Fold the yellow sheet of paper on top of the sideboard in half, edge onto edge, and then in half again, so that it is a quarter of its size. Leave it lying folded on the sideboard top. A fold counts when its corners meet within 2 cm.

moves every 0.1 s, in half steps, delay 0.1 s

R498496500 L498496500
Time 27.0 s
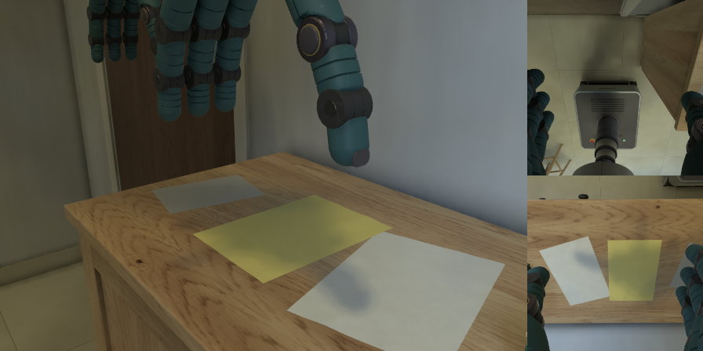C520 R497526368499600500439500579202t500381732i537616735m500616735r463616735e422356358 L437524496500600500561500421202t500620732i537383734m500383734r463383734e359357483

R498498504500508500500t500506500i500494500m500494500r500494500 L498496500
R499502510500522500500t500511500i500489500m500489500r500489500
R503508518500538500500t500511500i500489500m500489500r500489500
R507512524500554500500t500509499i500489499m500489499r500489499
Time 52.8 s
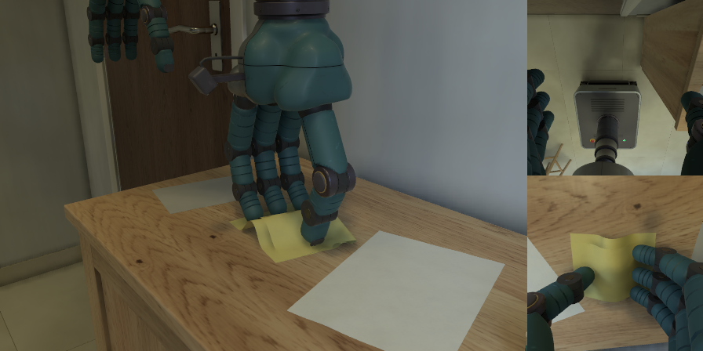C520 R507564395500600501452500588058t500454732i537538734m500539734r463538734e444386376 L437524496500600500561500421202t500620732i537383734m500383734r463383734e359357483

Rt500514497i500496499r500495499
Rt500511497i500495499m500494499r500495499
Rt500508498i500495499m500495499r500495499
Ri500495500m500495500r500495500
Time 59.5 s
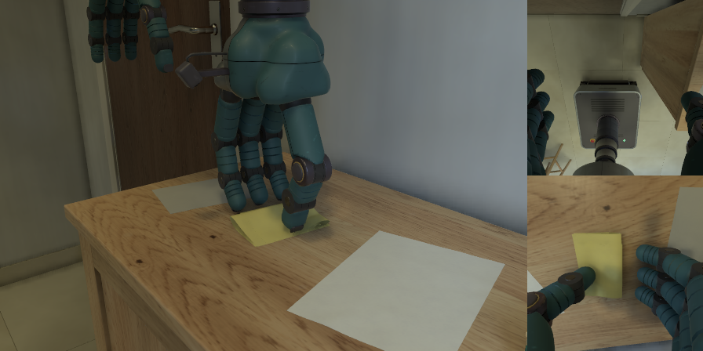C520 R502564403499600501452498588063t500455732i537543735m500546735r463545735e442383384 L437524496500600500561500421202t500620732i537383734m500383734r463383734e359357483

hold
Rt500502501
hold
R496502502t500505500i500496500m500496500r500496500
R498504494t500510500i500490500m500491500r500490500
R503504486502498500500t500513500i500488500m500488500r500488500
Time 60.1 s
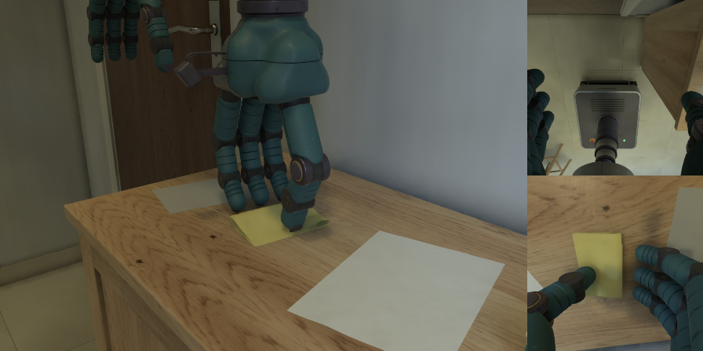C520 R502564404499600501452499588058t500455732i537541735m500541734r463541735e442383384 L437524496500600500561500421202t500620732i537383734m500383734r463383734e359357483

R503504486t500513500i500488500m500488500r500488500
R503504488t500504500i500499500m500499500r500499500e508518492
R503506488t500506498i500497499m500498499r500497499
R503506490t500510496i500494498m500495498r500494498
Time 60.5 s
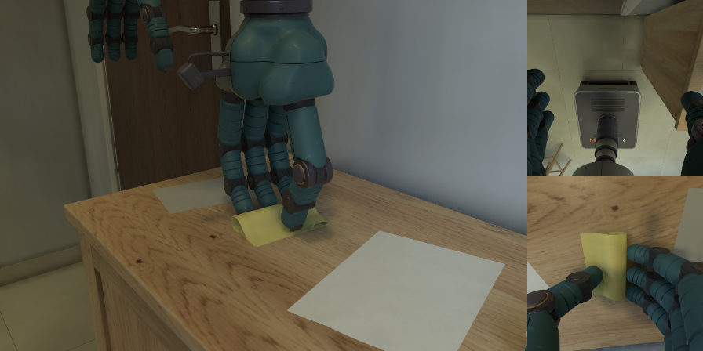C520 R503564401500600501452499588035t500467732i537530735m500530735r463530735e442383383 L437524496500600500561500421202t500620732i537383734m500383734r463383734e359357483

R500504492t500512496i500491498m500492498r500491498
hold
hold
Rt500505499i500496499m500497499r500497499
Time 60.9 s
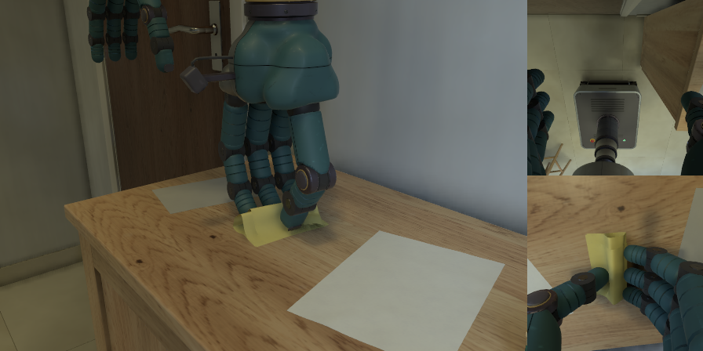C520 R504564399499600502452498588020t500477729i537524733m500525733r463524733e443384382 L437524496500600500561500421202t500620732i537383734m500383734r463383734e359357483

Rm500497500r500497500
Rt500503500m500497500r500497500
Rt500503500i500497500m500497500r500497500
R496498502t500502500i500498500
R494496508502500502500t500495501i500503500m500503500r500503500
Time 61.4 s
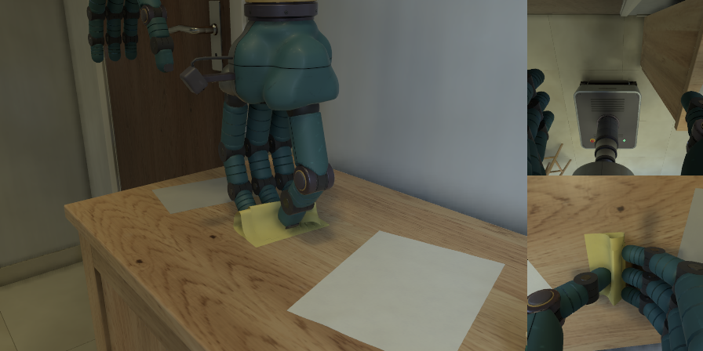C520 R504565399499600502452498588014t500480728i537522733m500523733r463522734e443384381 L437524496500600500561500421202t500620732i537383734m500383734r463383734e359357483

R491492511506500502500t500486503i500511501m500510501r500511501
R491488511512500507500t500481503i500515501m500514501r500514501
R494484508517500509500t500483503i500511501m500511501r500511501
R500482500523500511500t500486502
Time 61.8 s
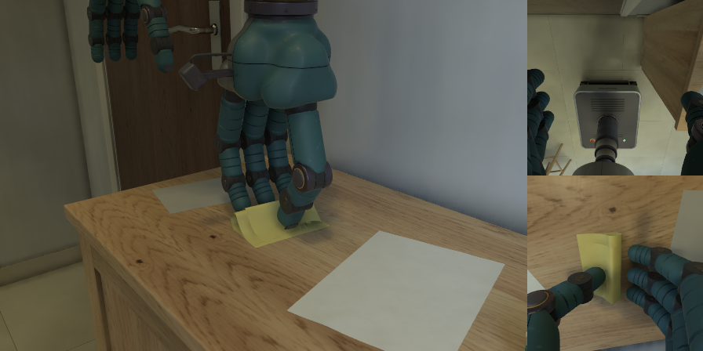C520 R502563401496600507452492587038t500467731i537533734m500533734r463533734e443384378 L437524496500600500561500421202t500620732i537383734m500383734r463383734e359357483

R500484496523500511500t500490501
R500488494516500507500t500493501
Rt500501500
R498494504t500504500
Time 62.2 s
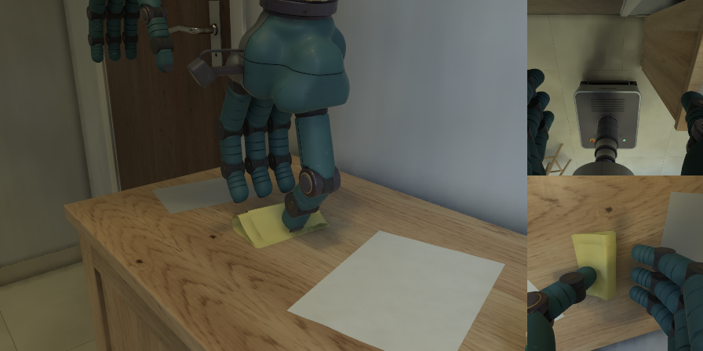C520 R502561401489598518453479586053t500456732i537536734m500537734r463536735e444388365 L437524496500600500561500421202t500620732i537383734m500383734r463383734e359357483

R498496502
hold
hold
R503486490514502507500t500504500i500497500m500497500r500496500
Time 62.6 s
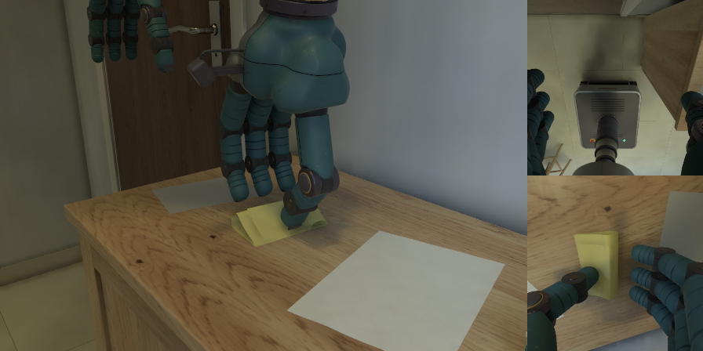C520 R502561401490598519453479586049t500460732i537536734m500537734r463536735e444388364 L437524496500600500561500421202t500620732i537383734m500383734r463383734e359357483

R507476482527504514500t500510500i500491500m500491500r500490500
R510472473531502516500t500513500i500489500m500489500r500488500
R507476480529500514500t500513500i500489500m500489500r500488500 L498496498
R505486488521500509500t500501499i500501500m500499500r500499499
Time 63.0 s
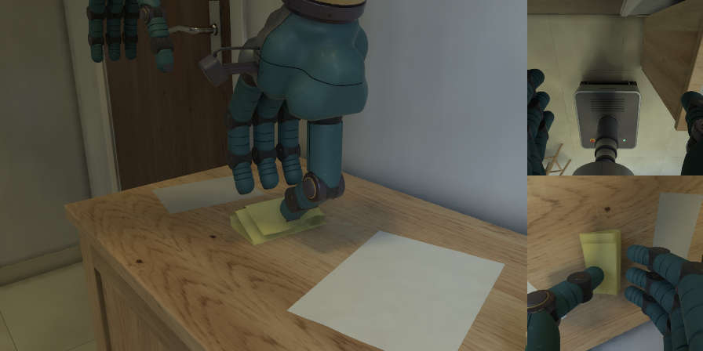C520 R504557399481592533457462582030t500470732i537527734m500528734r463526735e445393353 L437524496500600500561500421202t500620732i537383734m500383734r463383734e359357483

R502498492t500504499i500498500m500498500r500497499 L498498502
R500512494502502498500t500503500i500498500m500498500r500497500
R500522496492502494500i500496500m500495500
R496522500479500489500t500504500i500496500m500495500r500496500 L496496500
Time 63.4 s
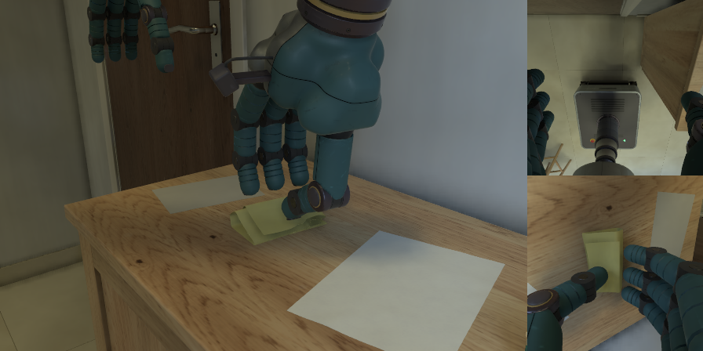C520 R505558397480590539458456579021t500475732i537524734m500524734r463522734e445399346 L437524496500600500561500421202t500620732i537383734m500383734r463383734e359357483

R493514510469500484500t500503500i500496500m500496500r500498500
R491506517463500482500t500503499i500499500m500499500
R489506517461500480500t500501500i500499500m500499500
R489510517461500482500t500501500e496462628
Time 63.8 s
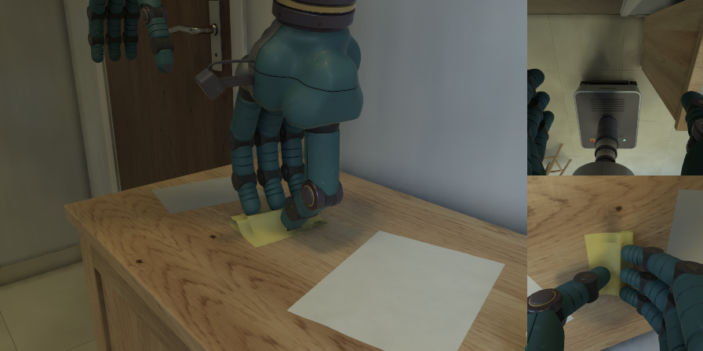C520 R504563398490597521455477586014t500478731i537521734m500520734r463519734e445392358 L437524496500600500561500421202t500620732i537383734m500383734r463383734e359357483

R491512515463500482500t500503499i500498499m500498499r500498499e497478622
R493512510475498488500t500505498i500497499m500497499r500497499
R494508506
hold
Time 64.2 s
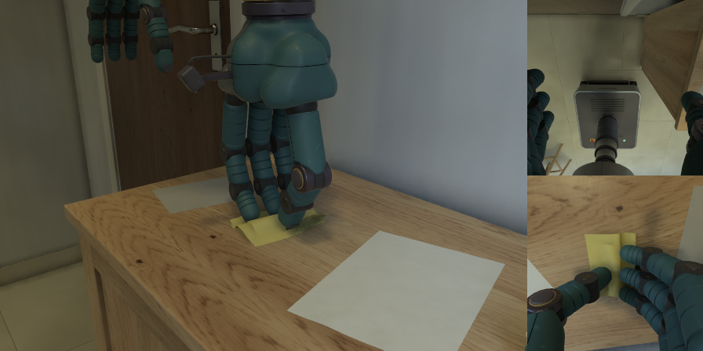C520 R504564399501600501454500589010t500480730i537519733m500519734r463518734e443384378 L437524496500600500561500421202t500620732i537383734m500383734r463383734e359357483

Rt500503499
R498504498 L498496500
Rt500502500
Rt500501500
R498500500
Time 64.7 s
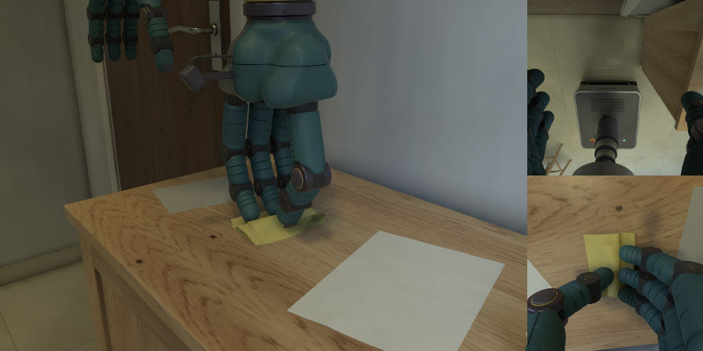C520 R504564400500600501453499588006t500483729i537518733m500517733r463516733e443385380 L437524496500600500561500421202t500620732i537383734m500383734r463383734e359357483

R496482502496496498500t500500501
R494462504494490496500t500499501
R494456508494492496500
R494468508t500495502i500501501m500502501r500503501
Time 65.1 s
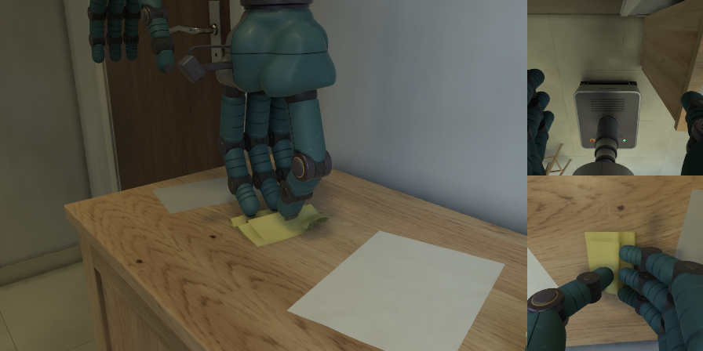C520 R504560400502600499450502586006t500483730i537518733m500517733r463516733e441382381 L437524496500600500561500421202t500620732i537383734m500383734r463383734e359357483

R496494508
R498516508
R498534506
R498536504
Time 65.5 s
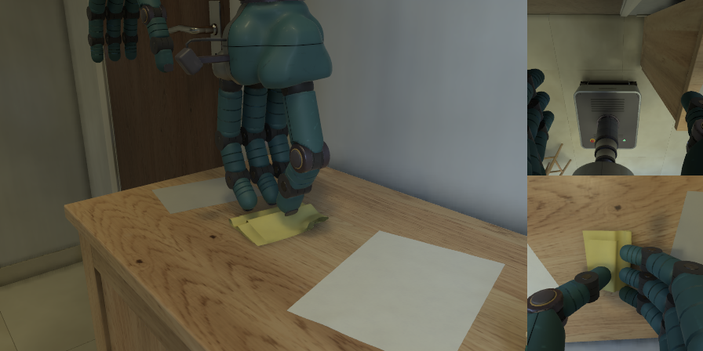C520 R503561401502600497449503586012t500479732i537519734m500519734r463519734e440380383 L437524496500600500561500421202t500620732i537383734m500383734r463383734e359357483

R496522500
Ri500501501
R496510500m500503502r500503502
Ri500502502
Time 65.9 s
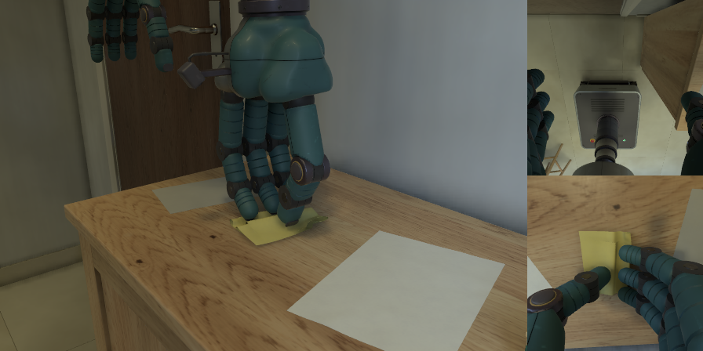C520 R503564402501600498449503586010t500478732i537518733m500517733r463517733e442384383 L437524496500600500561500421202t500620732i537383734m500383734r463383734e359357483

Rm500504503r500504502
R496506500t500496500i500506502m500507503r500508502
R496494500t500490500i500513502m500515503r500515502
R496478500500498500500t500482500i500521502m500522502r500523502
R496460500502498500500t500483500i500525500m500526500r500526500
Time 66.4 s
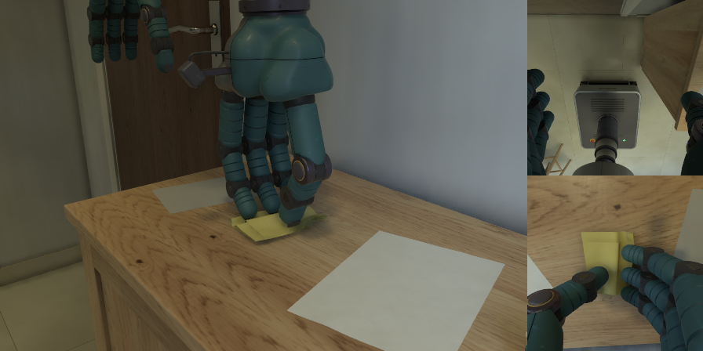C520 R503563401501600498449502586024t500473732i537525735m500525735r463526735e442383383 L437524496500600500561500421202t500620732i537383734m500383734r463383734e359357483

R496446500502500500500t500490500i500515499m500515499r500516499
R496444500502500502500i500502499m500502499r500502499
R498452500502500502500i500495500m500495500r500494500
R498472498m500494500
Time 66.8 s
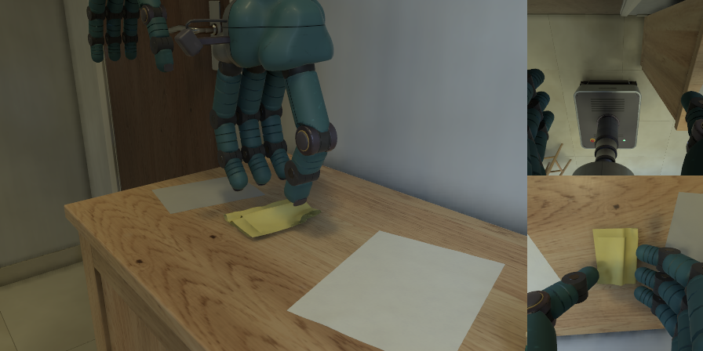C520 R503554402501600499449501586054t500460732i537542735m500542735r463543735e439377380 L437524496500600500561500421202t500620732i537383734m500383734r463383734e359357483

R498488500
hold
hold
hold
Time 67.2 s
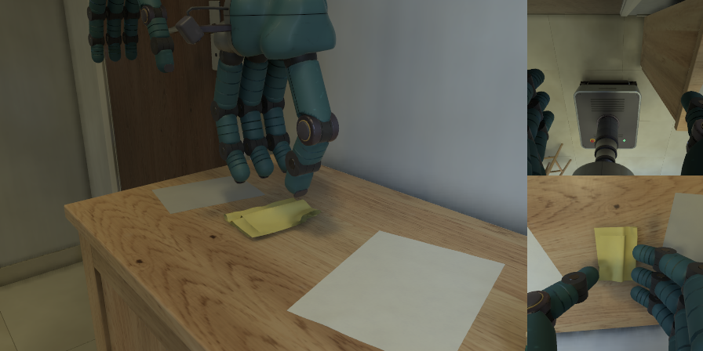C520 R503552401500600500449500586050t500460732i537538735m500538735r463538735e438375379 L437524496500600500561500421202t500620732i537383734m500383734r463383734e359357483

hold
hold
R496494502
hold
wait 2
